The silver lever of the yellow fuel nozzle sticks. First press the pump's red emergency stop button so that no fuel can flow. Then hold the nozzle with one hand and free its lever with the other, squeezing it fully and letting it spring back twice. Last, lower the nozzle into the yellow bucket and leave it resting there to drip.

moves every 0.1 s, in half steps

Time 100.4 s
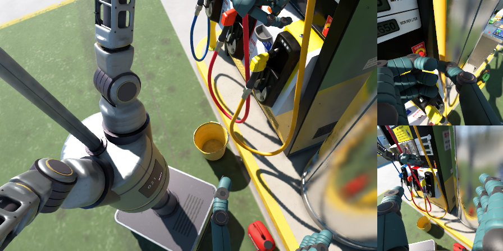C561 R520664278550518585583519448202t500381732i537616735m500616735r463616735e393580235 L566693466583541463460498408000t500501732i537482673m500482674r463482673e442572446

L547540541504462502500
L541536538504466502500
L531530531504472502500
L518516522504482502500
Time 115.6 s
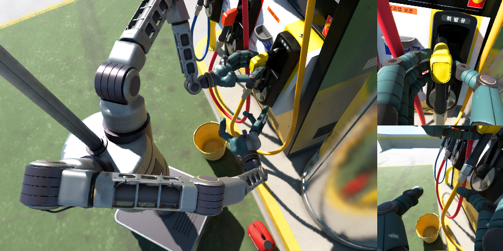C561 R511812427479514597598500521093t500437732i537664706m500559734r463664706e479710300 L542772480593510535536489407048t500542731i537469734m500466734r463473734e447667506

hold
R496494498
hold
hold
L494486499
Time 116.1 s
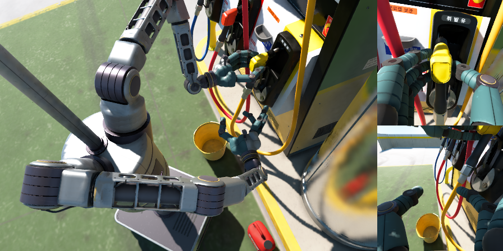C561 R511812427479514597598500521093t500437732i537664706m500559734r463664706e479709300 L542772480593510535536489407048t500542731i537469734m500466734r463473734e447667506

L494478499500500496500
L486468497502500492500e486498506
L470460492504498491500
L449460481504498488500
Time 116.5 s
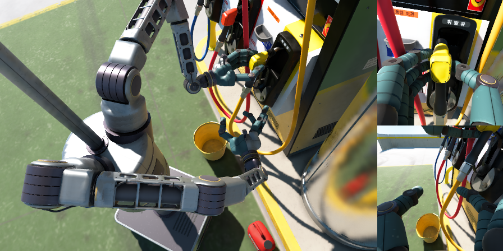C561 R512812427479514597598500521093t500437732i537664706m500559734r463664706e479709300 L541769480593508536536489407048t500541731i537469734m500465734r463473734e445667506

L432468475504498488500
L432474475504500488500
L434480476503500490500e449544513
L436496471501498489500e430564519
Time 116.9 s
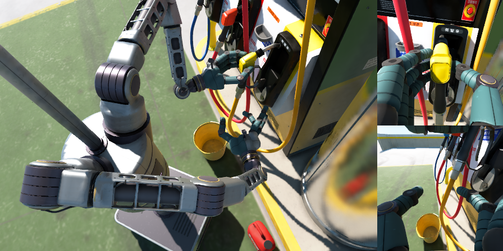C561 R511812427479514597598500521093t500437732i537664706m500559734r463664706e479709300 L526765475593501536536490407048t500541731i537470733m500465734r463472734e438673509

L435514473501498489500e434582512
L439530470499500488500e430594506
L443542472498500490500e429598498
L443544472497498492500e446592491
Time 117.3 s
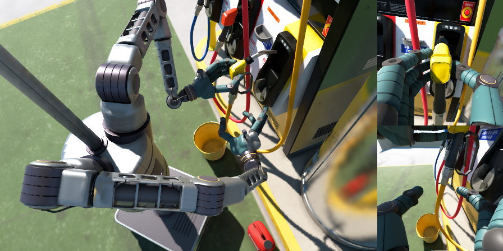C561 R511812427479514597598500521093t500437732i537664706m500559734r463664706e479709300 L514772469592495538537489408048t500541731i537470733m500465734r463472734e423693510

L443542472499500493500e442584487
L445544471499500493500e426582483
L444544474497500492500e436576480
L453534477
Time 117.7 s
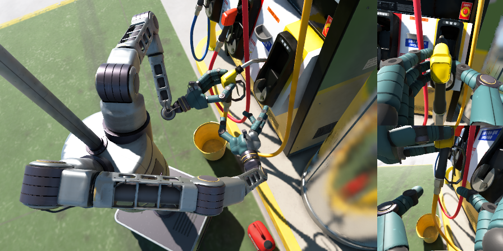C561 R511812427479514597598500521093t500437732i537664706m500559734r463664706e479709300 L504781464591489540538488408048t500541731i537470733m500465734r463472734e409712506

L466526483496500498500
L482510491
hold
hold
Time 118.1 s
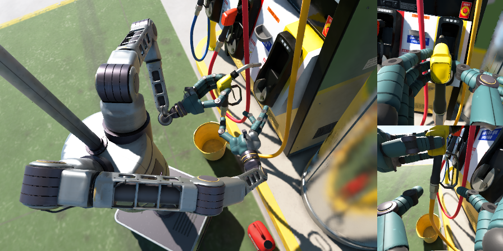C561 R511812427479514597598500521093t500437732i537664706m500559734r463664706e479709300 L498787461591488540539487409048t500541731i537470733m500465734r463472734e407718504

hold
hold
hold
Li500510498
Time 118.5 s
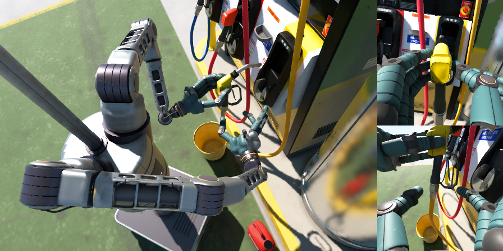C561 R511812427479514597598500521093t500437732i537664706m500559734r463664706e479709300 L498787462591488540539487409048t500541731i537470733m500465734r463472734e407717504

hold
hold
hold
hold
